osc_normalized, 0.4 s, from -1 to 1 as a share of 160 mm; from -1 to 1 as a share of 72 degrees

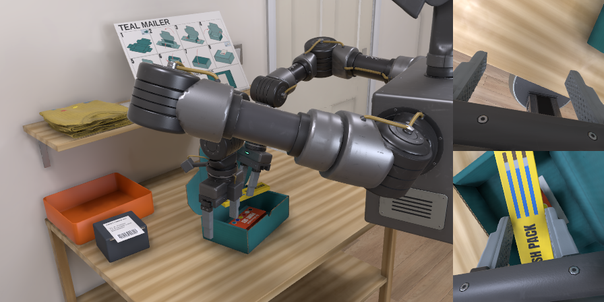R 533 3 133, 11 32 -94, 94 -35 0, 38. L 439 245 176, 8 0 -100, 0 -100 0, 91. Camera -114 964 714, 55 -75 -37, -82 -57 -6

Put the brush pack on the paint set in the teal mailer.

[0.006, 0.002, -0.058, 0.000, 0.000, 0.000, 0.48, 0.000, 0.000, 0.000, 0.000, 0.000, 0.000, -0.65]
